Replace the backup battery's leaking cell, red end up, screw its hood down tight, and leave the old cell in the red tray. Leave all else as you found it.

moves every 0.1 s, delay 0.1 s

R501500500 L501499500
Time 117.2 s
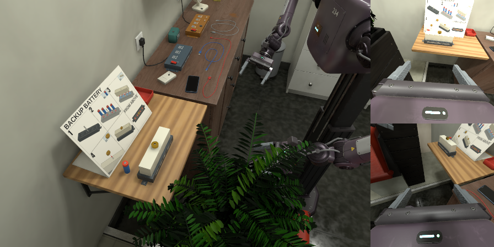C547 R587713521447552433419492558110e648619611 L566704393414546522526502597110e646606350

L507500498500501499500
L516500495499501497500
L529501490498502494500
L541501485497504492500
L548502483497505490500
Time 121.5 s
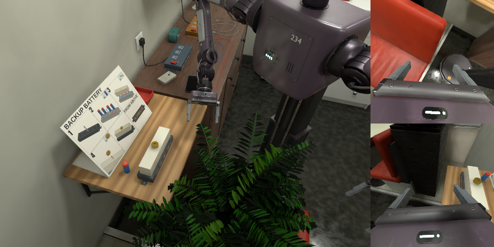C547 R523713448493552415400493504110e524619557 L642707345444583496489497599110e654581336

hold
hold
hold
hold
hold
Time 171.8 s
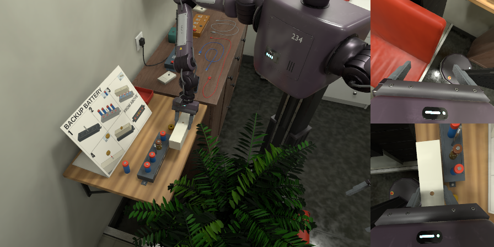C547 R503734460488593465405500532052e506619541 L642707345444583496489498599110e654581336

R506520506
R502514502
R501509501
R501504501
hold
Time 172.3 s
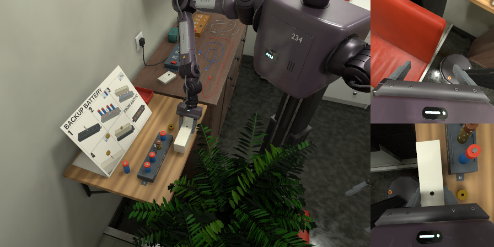C547 R507745463488593465405500532052e505624539 L642707345444583496489498599110e654581336

hold
hold
R500504501
R500509500500499500520
R501507501
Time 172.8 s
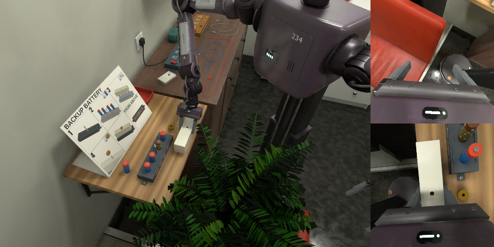C547 R507746463488593465405500532052e505624538 L642707345444583496489498599110e654581336

hold
hold
hold
hold
hold
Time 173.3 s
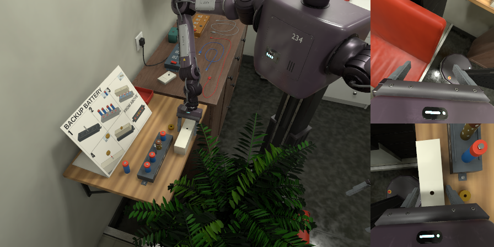C547 R507748463489593465405500531072e504625537 L642707345444583496489498599110e654581336

hold
R500489500
R500478500
R501469501
R500465501500501500472
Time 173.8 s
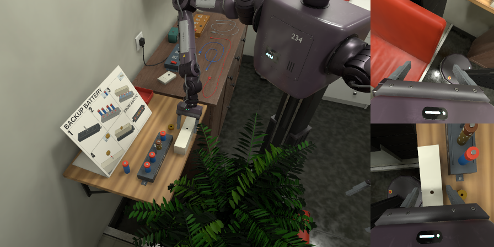C547 R507741463489593465405500531072e505623540 L642707345444583496489498599110e654581336

R493467496499504501500
R484473489499507501500
R472479480499511501500
R462482472498515501500
R457486469498517501500
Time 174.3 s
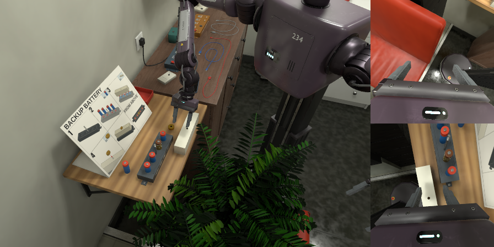C547 R498726456482592465410499544048e508617544 L642707346444583496489498599110e654581336

R457491469498517501500
R460497472498517501500
R465501476498515502500
R477507484498510502500
R489512492499505501500
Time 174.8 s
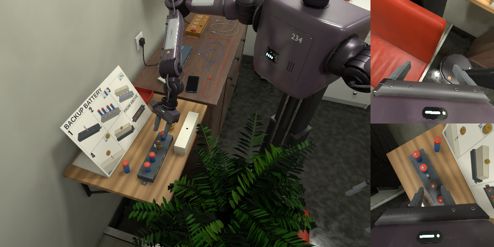C547 R476724440470590468427500569044e498621529 L642707345444583496489498599110e654581336

R496512498e495503490
R499509501
hold
R501502502
hold
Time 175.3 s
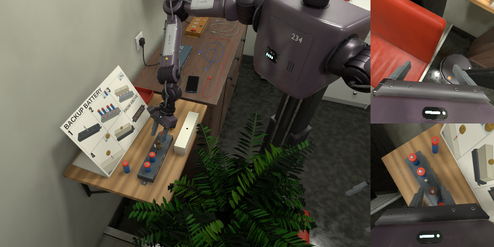C547 R474729439469590469429500571044e496623524 L642707345444583496489498599110e654581336

hold
R501509502
R501519502
R501523502
R501521501
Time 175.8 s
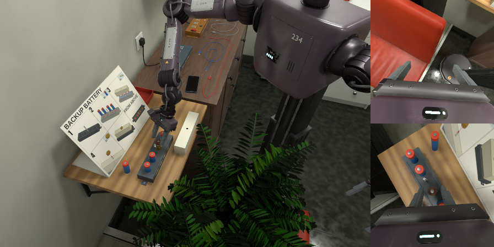C547 R474735439469590469429500570044e496625523 L642707345444583496489498599110e654581336

R501516501
R501512501
hold
hold
hold
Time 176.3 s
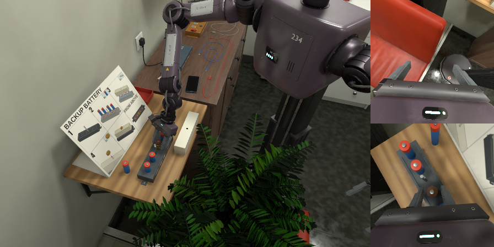C547 R474741439469590469429500570044e496629520 L642707345444583496489498599110e654581336

R500500501500501500460
R500500501500501500460
R501500501500500500460
hold
R501499501500500500466
R500499501
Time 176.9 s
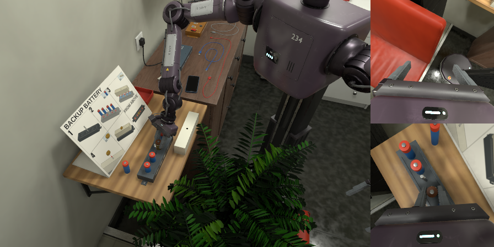C547 R474742439469590469429500571025e496630520 L642707345444583496489498599110e654581336

R500499501
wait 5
R500497501
R500495501
R501492501
R501489502
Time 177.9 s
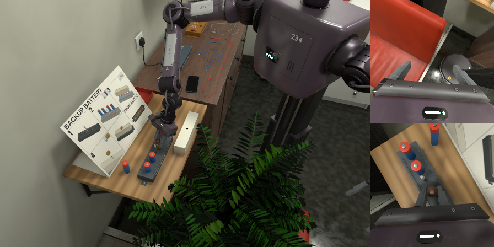C547 R474741439469590469430500571025e496629520 L642707345444583496489498599110e654581336

R500483502
R501478501
R504473502
R507469506500502500500
R506464517500504500500
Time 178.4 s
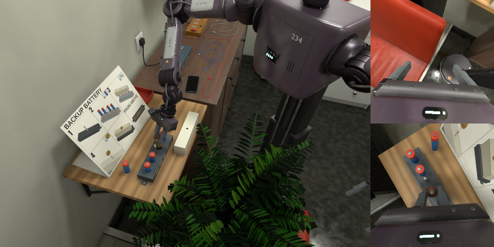C547 R475731439469590469430500571025e497625525 L642707345444583496489498599110e654581336

R503463530500506500500
R497468542499509500500
R493475549500510500500
R489481553500510500500
R486486553500510500500
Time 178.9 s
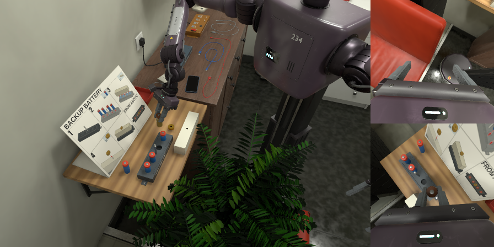C547 R475713457465590473440500580025e507615543 L642707345444583496489498599110e654581336

R485490553500511500500
R484493553500511500500
R483497554500510500500
R482500554500510500500e526493516
R481503553500510500500e521497513
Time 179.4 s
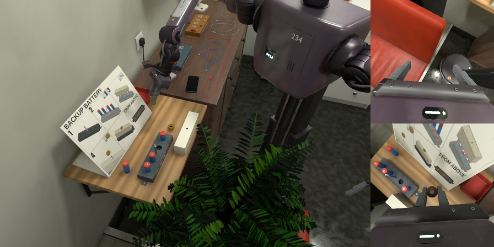C547 R466708485461590481456500590025e524608558 L642707345444583496489498599110e654581336

R481505552500510500500
R480509552501510500500
R479513551501510500500
R478517548500509501500
R478522544500508501500
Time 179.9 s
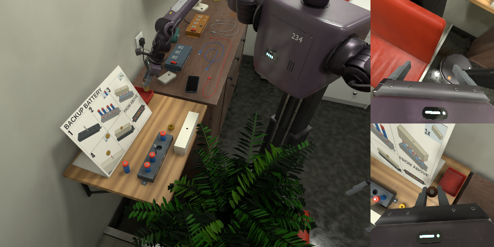C547 R455713514458590489474500597025e531607562 L642707346444583496489498599110e654581336

R479527537500506500500
R481530528500504500500
R486526517500503501500
R493520508
R499514502
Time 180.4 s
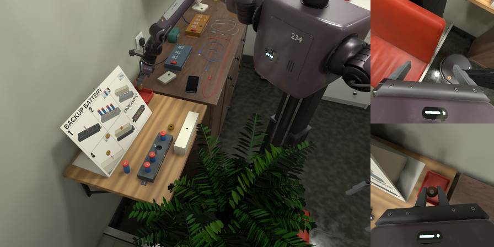C547 R443727532457590493484500599025e522610556 L641707346444583496489498599110e654581336

R501508500
R502504500
hold
hold
hold
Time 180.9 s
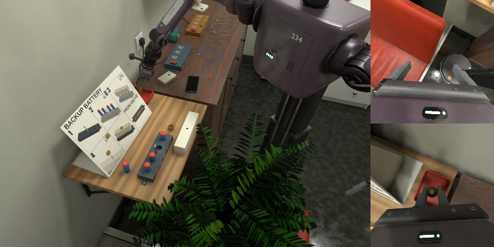C547 R442732532456590493485500599025e519612554 L642707346444583496489498599110e654581336

hold
hold
R501498499
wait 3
R502509500
R502519500
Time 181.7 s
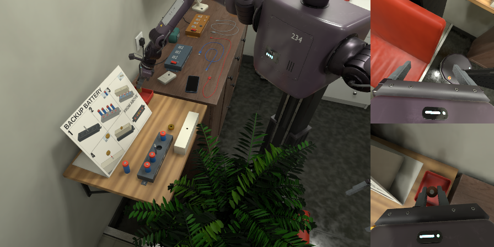C547 R442732532456590493485500599025e519612554 L642707346444583496489498599110e654581336

R501522500
R501520500
R501514500
R501508500500500500519
R502504501
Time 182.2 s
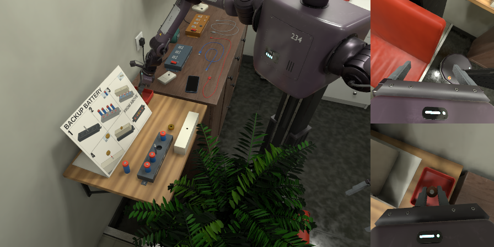C547 R442743532456590493485500599025e513617549 L641707345444583496489498599110e654581336

hold
hold
hold
hold
hold
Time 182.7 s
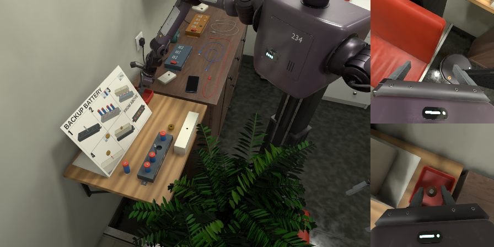C547 R443744532457590493485500599044e512618548 L642707346444583496489498599110e654581336

hold
R501488500
R501478500
R503473499
R507473497500499500500
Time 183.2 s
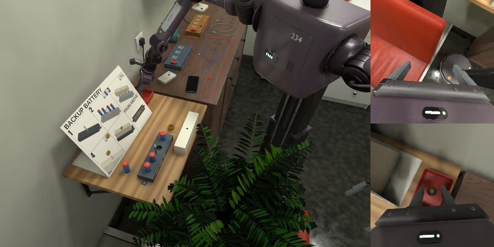C547 R443738532457590493485500599044e515615551 L642707346444583496489498599110e654581336

R517475488500497500500
R528479477500495500500
R531484466500493500500e517493511
R530489458500492500500e509498506
R524493451500492500500e500501499
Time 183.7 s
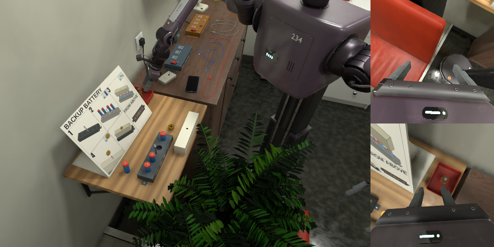C547 R455727520457590490476500597044e525609558 L642707346444583496489498599110e654581336

R519495449500492500500
R513497447499491500500
R509498447500491499500
R505499446500492499500
R501499446500493500500e471510477
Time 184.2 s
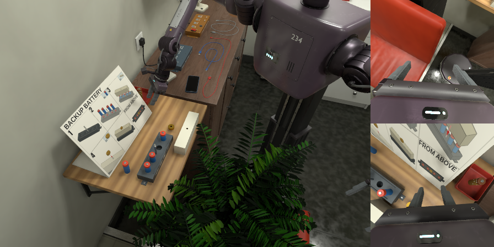C547 R463725491460590483461500592044e519611555 L642707345444583496489498599110e654581336

R498500446500493500500e468508471
R494499446500492500500
R492500447500492500500
R490500448499493500500
R488500449499493500500
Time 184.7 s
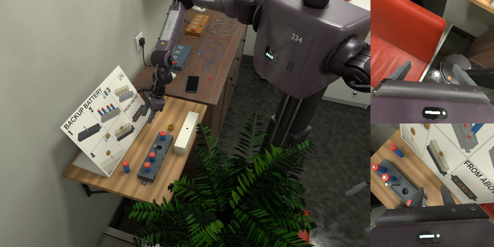C547 R460725461463590477448500585044e504617539 L642707345444583496489498599110e654581336

R486500449500493500500
R485501449500493500500
R483501450500493500500
R480501451500493501500e487507453
R479501453500493501500e490505452
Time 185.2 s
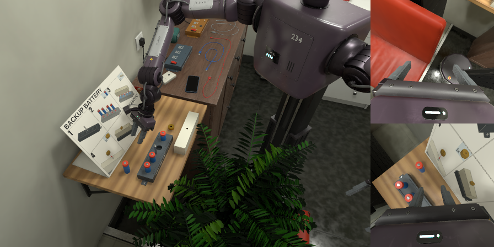C547 R451726433466590473437500578044e493622516 L642707345444583496489498599110e654581336

R479502456500494500500
R481504462499495500500
R486506475499496500500
R492509488
R496509497500499501500
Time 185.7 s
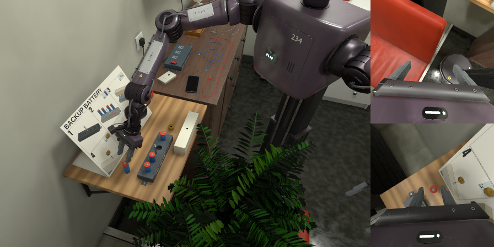C547 R441729412469590469430500571044e490626493 L642707345444583496489498599110e654581336

R500508501
R501504502
hold
hold
hold
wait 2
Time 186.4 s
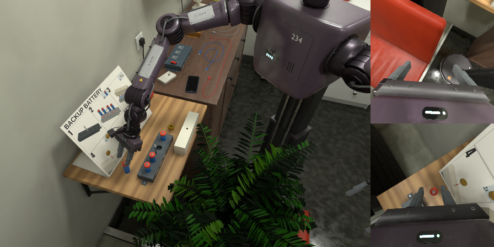C547 R441732411469590469429500571044e491628490 L642707345444583496489498599110e654581336

R500500503
R500500503
hold
hold
R501509504
R501518505
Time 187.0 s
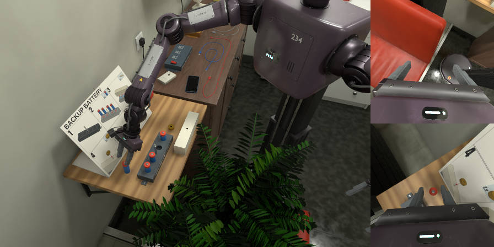C547 R441732412469590469429500571044e491628490 L642707345444583496489498599110e654581336

R501523505
R500521503
R500517502
R500511501
R502506501
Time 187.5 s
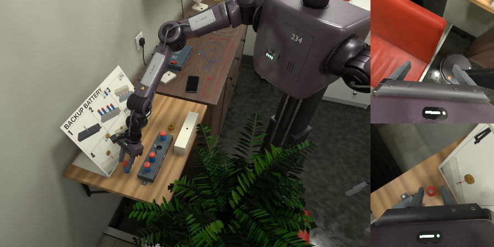C547 R440743413469590469430500571044e493634487 L642707345444583496489498599110e654581336

hold
hold
R500499502499500500460
R500499502500500500460
R500499501500500500460
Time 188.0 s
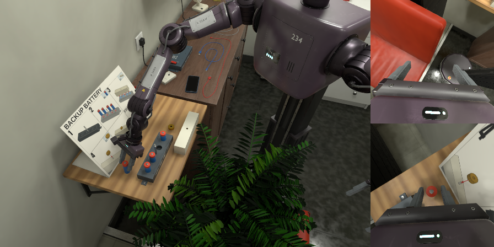C547 R441744413469590469429500571044e494636486 L642707345444583496489498599110e654581336

R500499501
R501499501500500500467
hold
hold
hold
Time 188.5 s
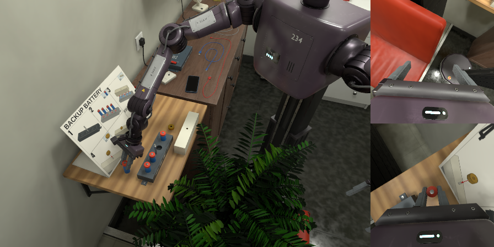C547 R441744413469590469429500571025e494635486 L642707345444583496489498599110e654581336

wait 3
R500490502
R501481502
R503474504
R508472507
R516468514
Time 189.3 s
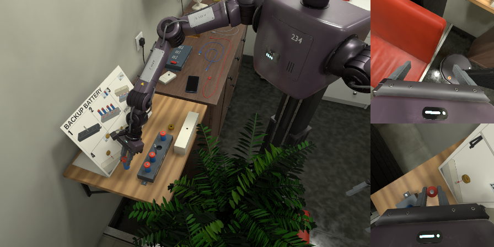C547 R442736414469590469429500571025e492631490 L642707345444583496489498599110e654581336

R525468520
R531469525e499478537
R535472527
R536476529
R537481529
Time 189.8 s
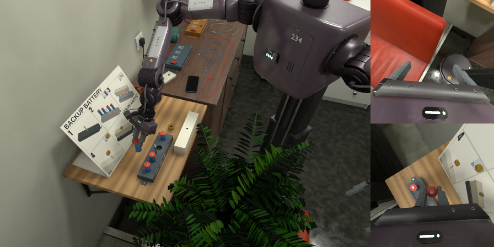C547 R457720426468590469429500571025e491620510 L642707345444583496489498599110e654581336

R536488528
R534496526
R526507520
R516518513
R508529507
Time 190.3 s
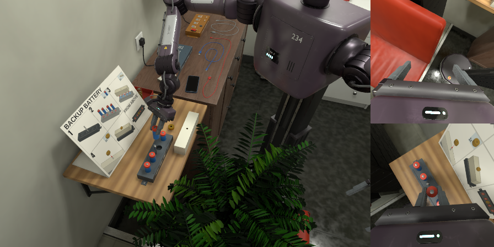C547 R473718439469590469430500571025e496617526 L642707345444583496489498599110e654581336

R503535502
R500530501e497512488
R500522501e497507490
R501514502
R502508502
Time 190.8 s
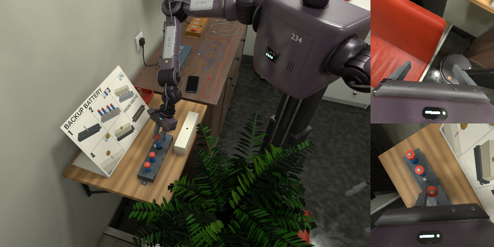C547 R474733439469590469429500571025e495623522 L642707345444583496489498599110e654581336

R501503502
R500501501
hold
hold
R501501501
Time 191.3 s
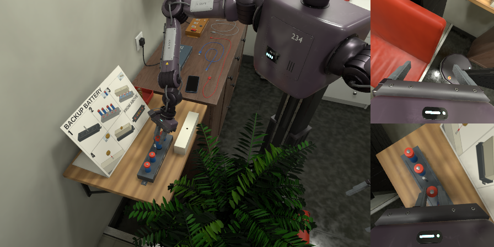C547 R474735439469590469429500571025e495624521 L642707345444583496489498599110e654581336

R501503501
R501505501
R501507501
R500505501
R500501501
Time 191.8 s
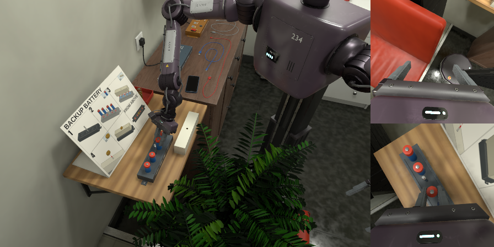C547 R475738439469590469429500571025e495626520 L642707345444583496489498599110e654581336

hold
hold
R500503501
R500508501
R501509501
R501507501500500500519
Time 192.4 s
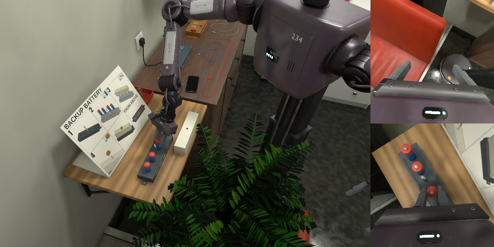C547 R474740439469590469429500571025e495627519 L642707345444583496489498599110e654581336

hold
hold
hold
hold
hold
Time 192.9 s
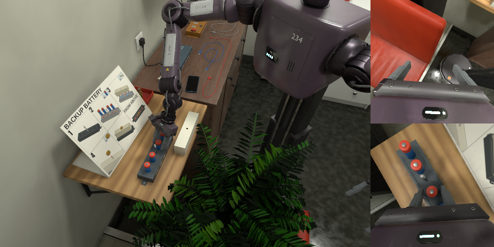C547 R475742439469590469429500571044e495628518 L642707345444583496489498599110e654581336

hold
hold
R500490502
R500481502499500500528
R501476501
R504476504500499500500
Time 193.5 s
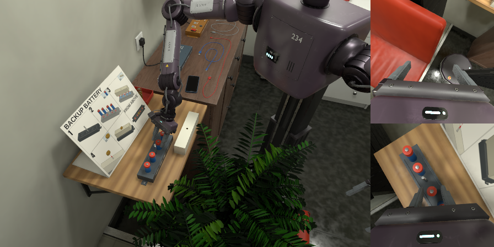C547 R474736439469590469429500571044e495626521 L642707345444583496489498599110e654581336

R513478509501495500500
R524483517502490499500
R533487525502486498500
R539491530501484498500
R542496531501484499500
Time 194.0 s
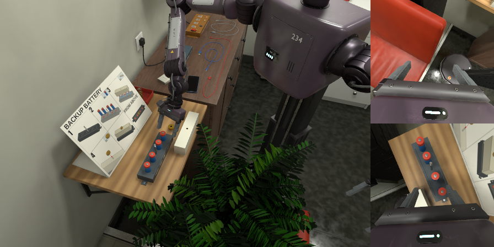C547 R486726448476591466419500558072e500620532 L642707345444583496489498599110e654581336

R542500531502484499500
R538505528502484499500
R532509523502487499500
R521512516501492499500
R510513508500496499500
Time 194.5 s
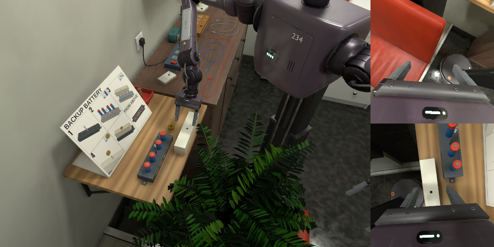C547 R506728462487593465406499534072e510616546 L642707345444583496489498599110e654581336

R504512503
R501509501
hold
R500501501
hold
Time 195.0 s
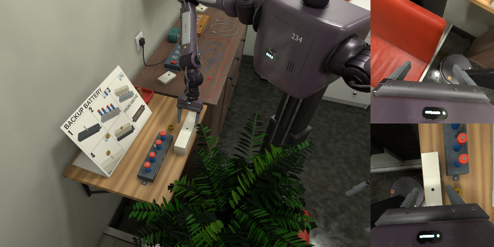C547 R507733463488593464405500532072e509618545 L642707345444583496489498599110e654581336

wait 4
R500500500
hold
hold
hold
R501510500500499500500
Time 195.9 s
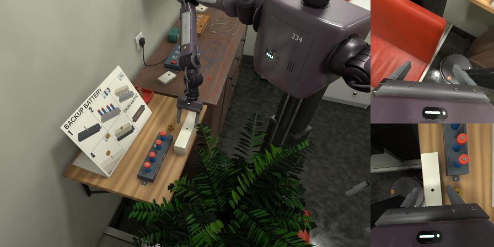C547 R507733463488593464405500532072e509618545 L642707345444583496489498599110e654581336

R501521499500498500500
R501526500
R500525501
R501520501
R501513501
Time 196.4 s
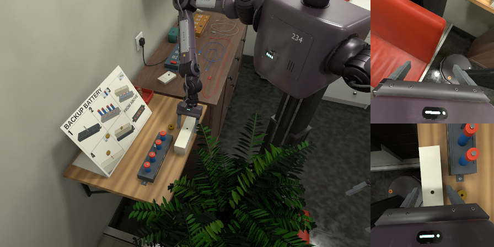C547 R507744462489593464405500530072e505623539 L642707345444583496489498599110e654581336

R500506502
hold
hold
R500499500500500500460
R500499500500500500460
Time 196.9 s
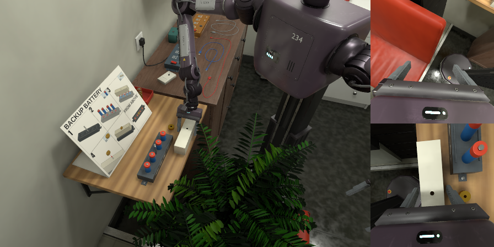C547 R507747463489593464405500530072e505625537 L642707345444583496489498599110e654581336

R501500501500500501460
R501500501
R501500501500500500460
R500499501500500500490
R500499501500500500490
R500499500500500500490
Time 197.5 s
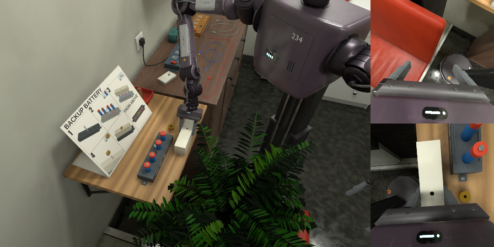C547 R507747463488593464405500530052e505626537 L642707345444583496489498599110e654581336

hold
hold
hold
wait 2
R500490501
R499480500
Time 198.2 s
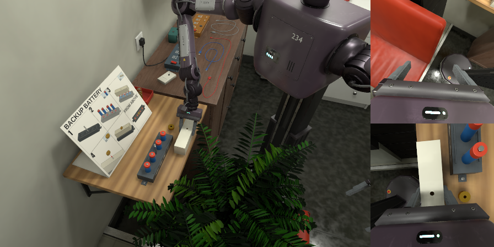C547 R507747462488593465405500530052e504626537 L642707345444583496489498599110e654581336

R494469495
R487461488
R480460481
R474464476
R470468473e487491487
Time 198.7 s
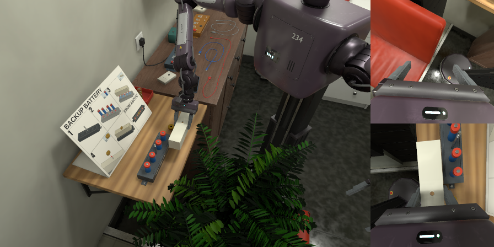C547 R500729456488593464405500530052e507619542 L642707346444583496489498599110e654581336

R468472471500501500500
R466477469
R466482469
R466487469
R468494471
